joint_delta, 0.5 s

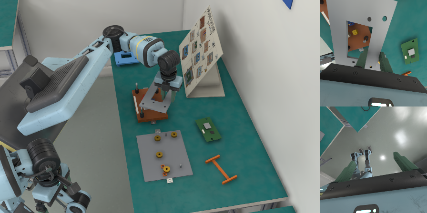R joints 29 131 36 121 142 -91 46, 328 -281 347, 0 0 -100, 0 -100 0, 110. L joints 130 80 -93 108 93 -95 114, 443 459 127, 1 0 -100, 100 -6 1, 33. Torso joints 363. Base. Camera 785 -789 1337, -21 68 -70, 96 29 0

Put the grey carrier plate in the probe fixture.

L494587519525494477656467
